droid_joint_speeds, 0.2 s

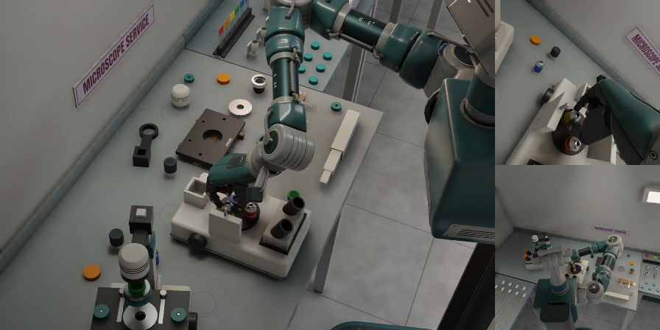R joints 97 28 -109 125 54 -91 118, 455 -24 105, -2 -1 -100, 95 -30 -1, 11, tips 17 28 123, 15 65 125, 7 45 69, -10 42 62, -22 40 56. Torso joints 639. Base. Camera 385 862 1186, 3 -68 -73, -99 -9 5

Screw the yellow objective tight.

[0.00, 0.00, 0.00, 0.00, 0.00, 0.00, 0.00, 0.85, -0.034, 0.001, 0.000, 0.029, -0.002, 0.000, 0.000, 0.000, 0.000, 0.000, 0.000, 0.000, 0.000, 0.000, 0.000, 0.000, 0.000, 0.000, 0.00]
